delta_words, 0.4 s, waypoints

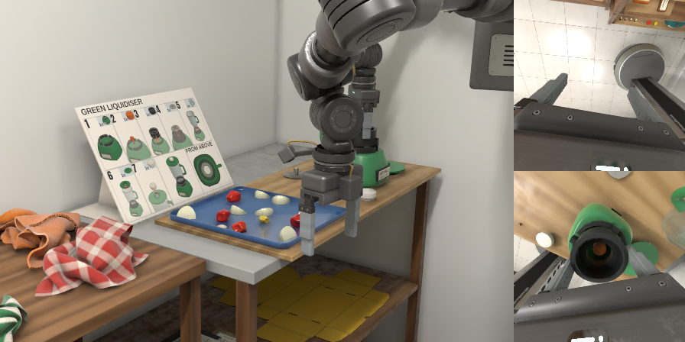R 289 374 1797, 0 100 0, -18 0 98, 91. L 126 399 1038, -1 100 0, 68 1 74, 110. Camera 534, 0 26 96, 100 -1 0

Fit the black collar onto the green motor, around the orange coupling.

R down 5 close 14 L right 0
